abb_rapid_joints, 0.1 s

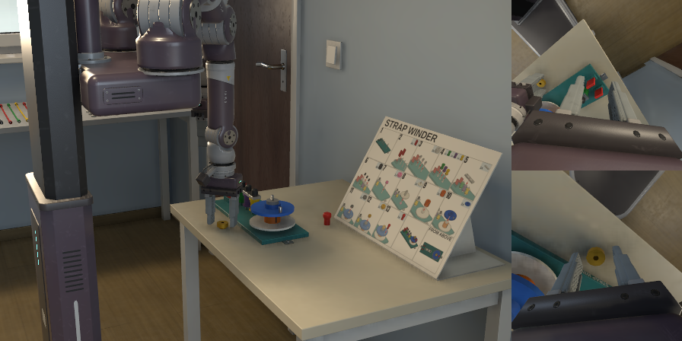R joints -50 69 46 65 37 1 -34, 259 52 10, -1 0 -100, -74 68 1, 51. L joints 17 48 25 121 -2 -14 -59, 300 259 169, 0 -1 -100, 70 71 -1, 41. Torso joints 853. Base. Camera -356 -1497 629, 40 87 -28, 91 -42 0
T_ROB_R: MoveAbsJ [-50.2,68.7,45.9,65.4,36.9,0.5,-34.1], vmax, fine, tool0;
T_ROB_R: g_MoveTo 51.0;
T_ROB_L: MoveAbsJ [16.6,47.8,24.9,121.0,-2.4,-13.7,-58.9], vmax, fine, tool0;
T_ROB_L: g_MoveTo 40.7;
Set_torso [853.1];
Set_base [0.0,0.0,0.0];

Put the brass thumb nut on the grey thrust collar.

T_ROB_R: MoveAbsJ [-50.6,71.5,42.4,66.7,36.9,-0.3,-33.7], vmax, fine, tool0;
T_ROB_R: g_MoveTo 11.0;
T_ROB_L: MoveAbsJ [16.6,47.9,24.9,121.0,-2.4,-13.7,-58.8], vmax, fine, tool0;
